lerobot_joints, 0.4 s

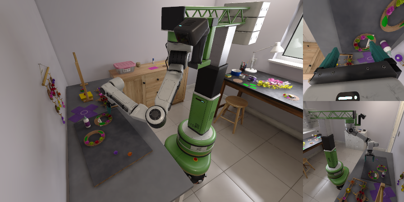R joints -32 56 86 114 -61 -88 5, 669 -256 153, 5 -31 -95, 99 16 0, 94. Torso joints 517. Base. Camera 945 530 727, -51 -66 -55, -78 62 -2
{"j1.pos": -32.2, "j2.pos": 56.0, "j3.pos": 86.2, "j4.pos": 113.8, "j5.pos": -60.8, "j6.pos": -87.6, "j7.pos": 4.9, "grip.pos": 100, "t1.pos": 516.9, "forward.pos": 0.0, "left.pos": 0.0, "turn_left.pos": 0.0}

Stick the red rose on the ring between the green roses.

{"done": true}
